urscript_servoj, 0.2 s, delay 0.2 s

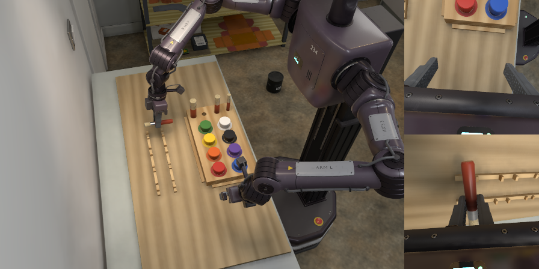R joints 96 26 -119 70 -52 15 -44, 627 -147 84, 15 19 -97, -5 98 19, 16. L joints 114 68 -127 103 -58 30 -147, 452 270 145, -4 -48 -88, -100 8 0, 110. Torso joints 782. Base. Camera 758 803 1204, -20 -59 -78, -95 31 0
servoj([1.6798, 0.4587, -2.0764, 1.2167, -0.9138, 0.2687, -0.7596]) # right
rq_move(217) # right
servoj([1.9814, 1.1929, -2.2157, 1.7987, -1.0193, 0.5175, -2.5677]) # left
rq_move(0) # left
set_torso([0.782])
set_base([0.000, 0.000, 0.0000])

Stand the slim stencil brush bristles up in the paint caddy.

servoj([1.8251, 0.8530, -2.0859, 1.8052, -0.7089, -0.0869, -0.9633]) # right
rq_move(255) # right
servoj([1.9801, 1.1908, -2.2161, 1.7956, -1.0184, 0.5183, -2.5685]) # left
set_base([0.000, 0.000, 0.0003])
